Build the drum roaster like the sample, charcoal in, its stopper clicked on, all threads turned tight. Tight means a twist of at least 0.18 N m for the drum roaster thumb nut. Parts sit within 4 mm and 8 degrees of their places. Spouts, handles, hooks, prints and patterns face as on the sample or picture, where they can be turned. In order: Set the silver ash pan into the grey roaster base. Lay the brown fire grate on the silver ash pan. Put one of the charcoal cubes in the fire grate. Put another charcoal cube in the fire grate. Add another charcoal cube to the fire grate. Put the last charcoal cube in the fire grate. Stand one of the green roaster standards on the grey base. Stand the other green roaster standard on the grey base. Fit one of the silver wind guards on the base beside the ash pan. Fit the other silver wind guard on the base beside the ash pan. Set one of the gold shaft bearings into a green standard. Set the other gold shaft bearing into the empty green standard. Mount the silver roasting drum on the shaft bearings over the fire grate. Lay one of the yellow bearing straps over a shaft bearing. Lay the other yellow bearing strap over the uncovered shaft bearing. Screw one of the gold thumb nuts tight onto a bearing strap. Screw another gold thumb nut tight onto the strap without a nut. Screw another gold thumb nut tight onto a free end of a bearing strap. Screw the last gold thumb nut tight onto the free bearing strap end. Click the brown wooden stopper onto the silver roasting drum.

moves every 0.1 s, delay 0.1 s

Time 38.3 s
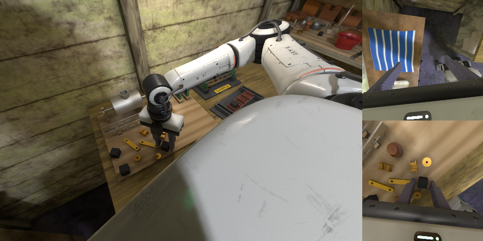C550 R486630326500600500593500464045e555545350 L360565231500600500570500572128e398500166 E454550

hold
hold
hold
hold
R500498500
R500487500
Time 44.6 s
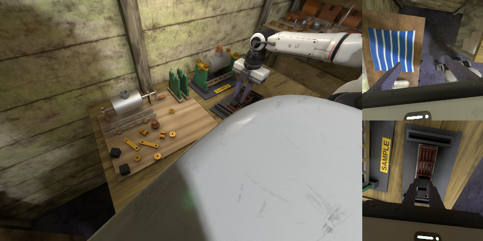C550 R569624384500600501565500424028e607540321 L360565231500600500570500572128e398500166 E454550

R500498500499499501500
R500499500
R501502500499500500500
R501504500
R500504500
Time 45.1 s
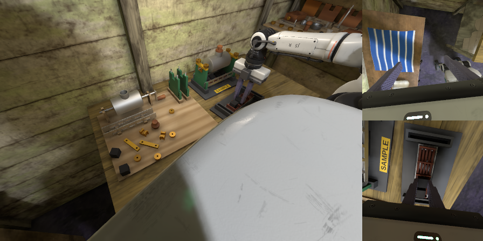C550 R569624384499600499565500424028e607540322 L360565231500600500570500572128e398500166 E454550

R500504499
R500505499
hold
R500501500500500500500
hold
hold
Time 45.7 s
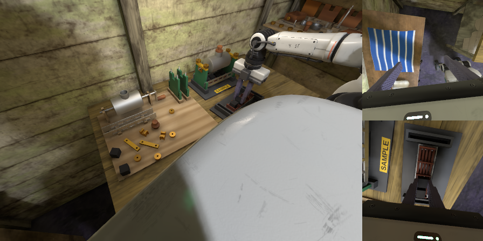C550 R569624384500600500565500424028e607540322 L360565231500600500570500572128e398500166 E454550

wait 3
R500500500
R500499500
R500498500499500500500
hold
R499500500
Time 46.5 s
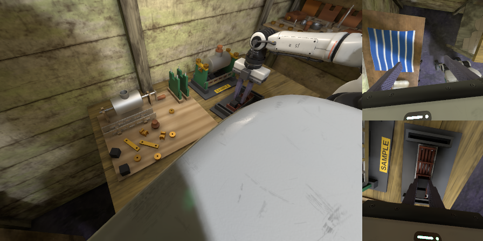C550 R569624384500600499565499424028e606540322 L360565231500600500570500572128e398500166 E454550

R499502500
R500504500
R501504500
R501504500
hold
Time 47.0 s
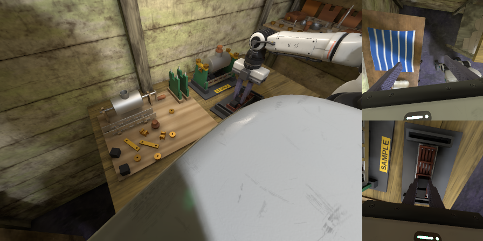C550 R569624384500600499565500424028e606540322 L360565231500600500570500572128e398500167 E454550

R500501501500500500500
R500501500
hold
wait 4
R501500500
R501499500
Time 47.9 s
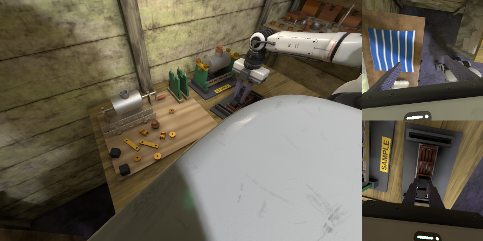C550 R569624384500600500565500424028e606540322 L360565231500600500570500572128e398500166 E454550

hold
R500499501
R500500501
R500503500
R501504500
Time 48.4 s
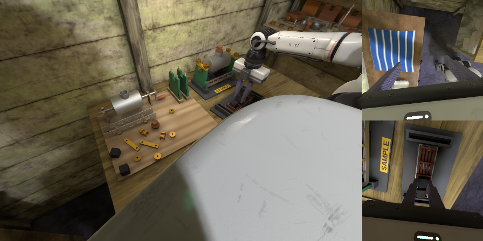C550 R569624384500600500565500424028e606540322 L360565231500600500570500572128e398500166 E454550

R501504499
hold
R500501501
hold
hold
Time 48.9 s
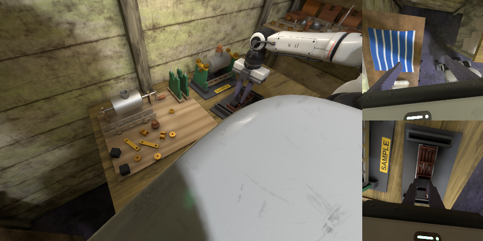C550 R569624385500600500565500424028e606540322 L360565231500600500570500572128e398500166 E454550

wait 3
R501501500500500500510
hold
hold
R500500500499500501500
R500498500
